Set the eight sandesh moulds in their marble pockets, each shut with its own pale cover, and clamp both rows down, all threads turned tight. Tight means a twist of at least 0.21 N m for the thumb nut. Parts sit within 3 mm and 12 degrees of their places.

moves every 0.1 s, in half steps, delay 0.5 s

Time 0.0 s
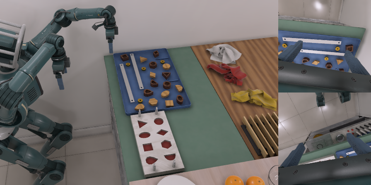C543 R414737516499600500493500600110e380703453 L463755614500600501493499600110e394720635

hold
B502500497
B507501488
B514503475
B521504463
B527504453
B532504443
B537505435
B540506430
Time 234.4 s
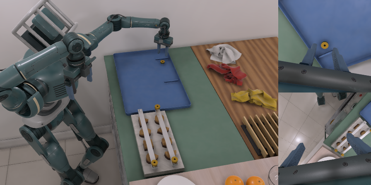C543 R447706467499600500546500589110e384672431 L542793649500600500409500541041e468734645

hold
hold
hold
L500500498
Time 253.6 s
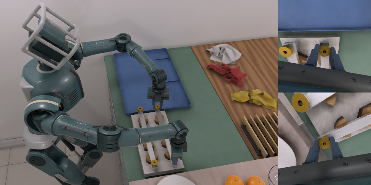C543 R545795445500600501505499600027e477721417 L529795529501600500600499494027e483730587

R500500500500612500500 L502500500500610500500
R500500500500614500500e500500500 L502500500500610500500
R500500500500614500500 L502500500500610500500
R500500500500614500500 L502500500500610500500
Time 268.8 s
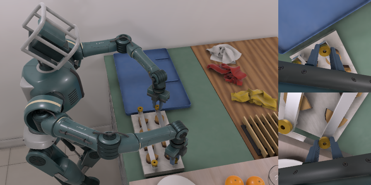C543 R545796445500600500579500561027e477728415 L529796529500600501570500429027e483731587

R502500500502612500500 L500500500500614500500
R502500500502614500500 L500500500500614500500
R502500500502614499500 L500500500500614500500
R502500500502612499500 L500500500500614500500
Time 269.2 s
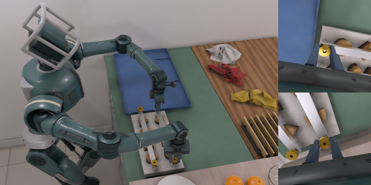C543 R545796445500600501596500471027e477727415 L529796529501600501484501401027e483732587

R502500500502614500500 L500500500500614498500
R502500500502614500500e501488504 L500500500500614498500
R502500500502614500500 L502500500500614500500
R502500500502612499500 L502500500500612498500
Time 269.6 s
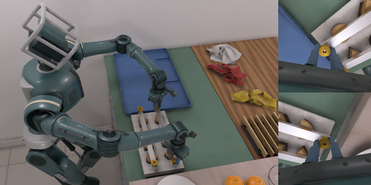C543 R545796445500600501551501414027e477725415 L529796529501600501421501439027e483732587

R502500500502614499500 L502500500500614498500
R502498500502614499500 L502500500500612498500
R502498499502614499500 L502500500500614498500
R502498499502614499500 L502500500500614498500
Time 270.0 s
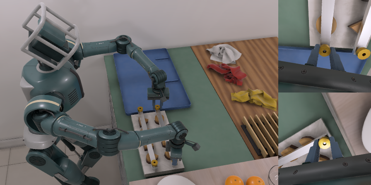C543 R545796445501600501470501404027e477723416 L529796529501600500402501518027e483733587

R502498499502614499500e500484506 L502500500500614498500e502494500
R502498499502614499500 L502500500500614498500
R502498499500612500500 L500500500500614498500
R500498498500612500500 L500500500500614498500
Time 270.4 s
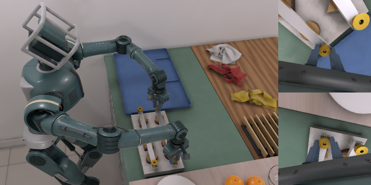C543 R545796445501600500409501459027e477722416 L529796529501600500448501586027e483734587

R500498498500584500500 L500500500500584498500
R500498500500540500500 L500500500500540500500
hold
hold
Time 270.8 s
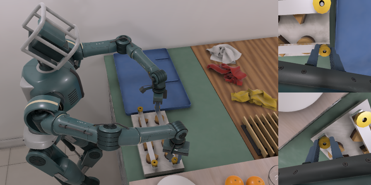C543 R545796445501600500409500541027e478720418 L529796529501600500530500595027e483733587

hold
hold
hold
hold
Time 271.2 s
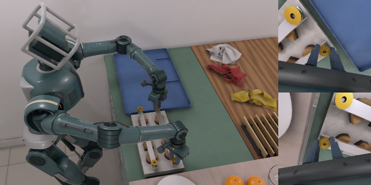C543 R545796445500600500431500572027e478719418 L529796529501600500564500577027e483734587

R500496500
hold
hold
hold
R500496500500500500510 L500500500500500500510
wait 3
L500500500500498500500
R500502500500466500500 L500500500500466500500
R500502500500420500500 L500500500500420500500
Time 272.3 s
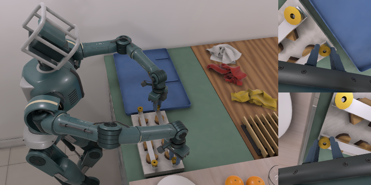C543 R545796445501600500431501572036e478718418 L529796529501600500564500577036e483733587

R498502500500392500500 L500500500500392500500
R498500500500386500500 L500500500500386500500
R500500500500386500500 L500500500500386500500
R500500500500386502500 L500500500500386502500
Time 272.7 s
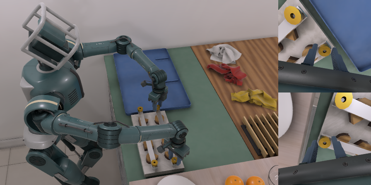C543 R545796445501600500424501565037e478719418 L529796529501600500556500583037e483733587

R500500500498386501500 L500500500500386502500e502494499
R500500500498386500500 L500500500500386500500
R500500500500384500500 L500500500500384500500
R500500498500386500500 L500500500500386500500
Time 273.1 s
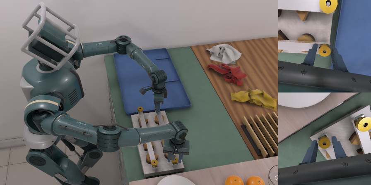C543 R545796445501600501401501488037e477722416 L529796529501600500477500597037e483733587

R500500498500386500500 L500500500500384500500
R500500500500384502500 L500500500500384500500
R500500500500384502500e503502505 L500500500500386500500
R500500500500384500500 L500500500500384500500e500494498
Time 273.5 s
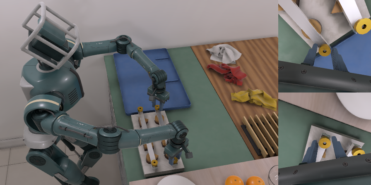C543 R545796445500600500444500417037e477723416 L529796529501600500412500547037e483733587

R500498500500388500500 L500498500500386500500
R500500500500386500500 L500498498500384500500
R500502500500384500500 L500500500500384502500
R500500500500384500500 L500500500500386500500
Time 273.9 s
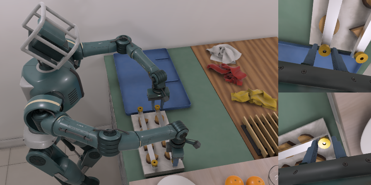C543 R545796445499600500526500403037e478725416 L529796529500600500407501463037e483733587

R500500500498384500500 L500500500500384500500
R500500500498386501500 L500500500500386500500
R500500500500386502500 L500500500500386500500
R502500500500386502500 L500500500500386500500e500490498
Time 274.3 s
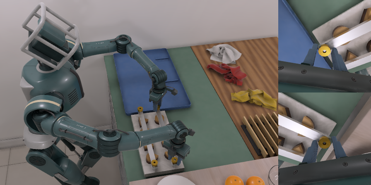C543 R545796445500600500589500455037e477726415 L529796529500600500466500406037e483732587

R500500500500418500500 L500500500500418500500
R500500500500466500500 L500500500500466500500
hold
hold
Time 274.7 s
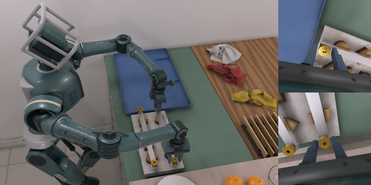C543 R545796445500600499592500539037e477728415 L529796529501600500549499413037e483732587

hold
hold
hold
R500502500
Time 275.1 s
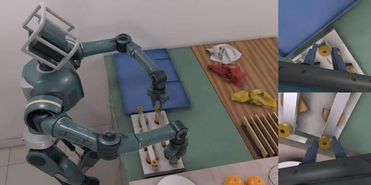C543 R545796445501600499572500569037e477728414 L529796529501600500577499436037e483730587

hold
hold
hold
R500500500500500500479 L500500500500500500479
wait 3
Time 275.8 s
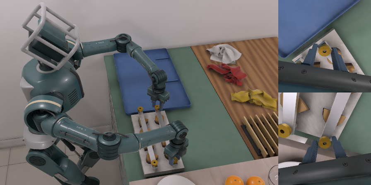C543 R545796445501600499572500569037e477729414 L529796529501600500577499436037e483730587

R500500500500514500500 L500500500500512500500
R500500500500558500500e498490501 L500500500500552500500
R500500500500598498500 L500500500500590500500
R500500500500614498500 L500500500500606500500
R500500500500618498500 L500500500500608500500
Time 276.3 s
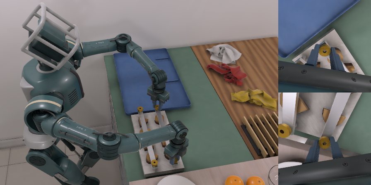C543 R545796445501600499572500569027e477729414 L529796529501600500577499436027e483730587

R500500500501618496500 L500500500500608500500
R502500500501618496500e498490500 L500500500500606500500
R502500500499618496500 L500500500500606498500
R502500500499616496500 L500500500500608498500
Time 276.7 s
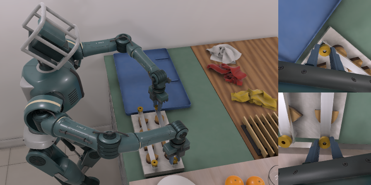C543 R545796445500600499599500515027e477727415 L529796529500600500531500405027e483731587

R502500500499618496500 L500500500500610500500
R502500500499618496500 L500500500500608500500
R502500499499618498500e502488507 L500500500500608498500
R502500499499618498500 L500500500500608498500
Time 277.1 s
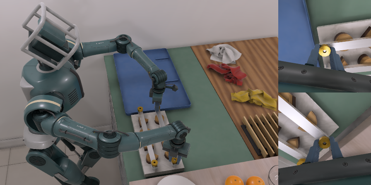C543 R545796445500600499581500442027e477726415 L529796529500600500463500407027e483732587

R502500499499620498500 L500500500500608498500
R502500499499618498500 L500500500500608498500
R502500499499618498500 L500500500500606498500e500496498
R502500499499608498500 L500500500500606498500
